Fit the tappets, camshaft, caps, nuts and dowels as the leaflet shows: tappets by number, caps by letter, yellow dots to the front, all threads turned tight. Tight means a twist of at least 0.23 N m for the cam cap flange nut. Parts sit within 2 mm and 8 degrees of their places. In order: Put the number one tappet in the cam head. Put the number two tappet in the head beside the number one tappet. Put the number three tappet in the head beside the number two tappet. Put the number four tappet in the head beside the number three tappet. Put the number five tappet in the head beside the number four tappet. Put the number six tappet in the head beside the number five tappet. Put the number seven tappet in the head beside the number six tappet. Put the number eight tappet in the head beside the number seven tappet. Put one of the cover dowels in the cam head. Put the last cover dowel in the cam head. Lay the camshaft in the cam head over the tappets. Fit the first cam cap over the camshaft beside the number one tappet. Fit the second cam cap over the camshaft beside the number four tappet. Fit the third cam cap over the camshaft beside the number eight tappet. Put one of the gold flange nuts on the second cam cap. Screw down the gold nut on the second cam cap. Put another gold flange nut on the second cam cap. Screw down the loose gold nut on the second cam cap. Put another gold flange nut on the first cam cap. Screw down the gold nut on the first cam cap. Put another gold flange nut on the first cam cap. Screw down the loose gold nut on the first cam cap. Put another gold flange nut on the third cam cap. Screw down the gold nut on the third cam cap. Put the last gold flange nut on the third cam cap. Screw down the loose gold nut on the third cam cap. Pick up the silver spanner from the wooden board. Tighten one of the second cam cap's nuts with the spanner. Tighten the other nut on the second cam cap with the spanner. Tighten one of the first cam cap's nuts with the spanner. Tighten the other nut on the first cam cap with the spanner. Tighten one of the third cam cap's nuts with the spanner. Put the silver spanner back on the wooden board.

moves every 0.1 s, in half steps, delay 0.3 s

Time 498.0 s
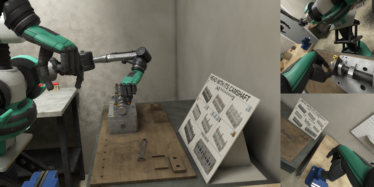C514 R456530397500600500600500507030t515516625i515578626m506544574r490540566l478539559e392543351 L483582530497600495558506581002t516465625i516442625m506455562r490457556l478458551e428542583

L497496502500374500500t501501500i499498500e398490571
L497498500500378500500t501501500i499498500
L499498498499386498500i500498500
L499500498499392498500t500501500m500500501l500500501
